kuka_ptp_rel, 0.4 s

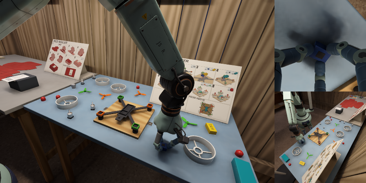R joints 21 35 97 5 38 -148, 466 -192 23, 1 -1 -100, -55 84 -1, 24, tips 0 -20 146, 18 10 146, -18 10 146. Torso joints 218. Base. Camera 146 -360 406, 63 64 -45, 74 -67 7

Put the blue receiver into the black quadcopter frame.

PTP_REL {A1 -0.80, A2 -4.47, A3 0.99, A4 0.12, A5 3.56, A6 1.93}
GRIP(9.4)
